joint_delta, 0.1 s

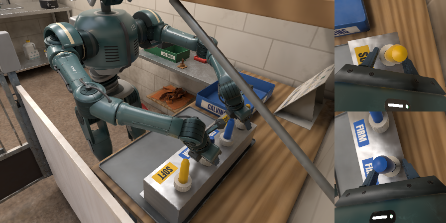R joints 80 16 -83 44 -70 70 -65, 629 -64 147, 3 54 -84, 100 -6 0, 63. L joints 85 15 -97 58 -121 91 110, 632 207 144, 24 49 -84, 90 -43 0, 63. Torso joints 472. Base. Camera 844 -551 690, -52 62 -58, 75 67 5

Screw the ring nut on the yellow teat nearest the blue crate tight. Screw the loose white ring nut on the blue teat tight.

R500492503483503511471487 L499491502485503508510487 B500500500
